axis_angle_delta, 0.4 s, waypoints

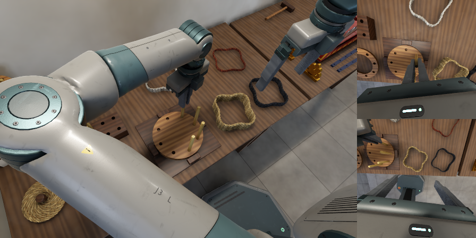R 437 -59 302, 0 0 -100, 0 -100 0, 128. L 564 160 136, 0 0 -100, 34 -94 0, 11. Base. Camera 267 362 701, 39 -24 -89, -45 -89 5

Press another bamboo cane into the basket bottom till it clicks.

right position: 0.1 0.0 0.0; rotation: -0.91 0.31 -0.29 0.1
left rotation: -0.64 0.46 -0.61 0.6; gripper: 3.2
base: 0.0 0.0 0.0
